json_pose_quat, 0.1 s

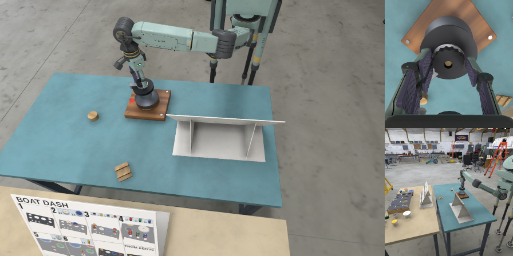R 578 -465 187, 0 0 -100, 71 71 0, 52. Base. Camera 1225 -135 858, -52 -8 -85, -11 99 -3
{"arm": {"position": [0.578, -0.465, 0.187], "rotation": [0.002, 0.383, 0.924, 0.000], "gripper": 0.052}, "base": [0.000, 0.000, 0.000]}

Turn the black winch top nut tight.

{"arm": {"rotation": [0.002, 0.152, 0.988, 0.000]}}
